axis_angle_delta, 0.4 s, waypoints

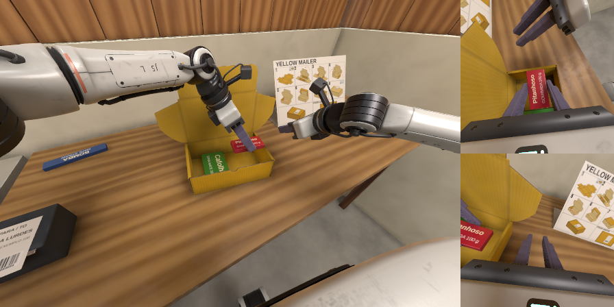R 519 -368 128, 78 -7 -62, 6 -98 18, 28. L 496 -208 122, -3 -50 -87, -100 6 0, 50. Base. Head -19 43. Camera 148 -27 429, 69 -24 -68, -33 -94 0

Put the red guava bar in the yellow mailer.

right position: 0.0 0.0 0.0; rotation: 0.84 0.29 0.45 0.2
left position: 0.1 0.0 -4.4; rotation: -0.01 -0.88 -0.47 0.1; gripper: 4.7
base: 0.0 0.0 0.0
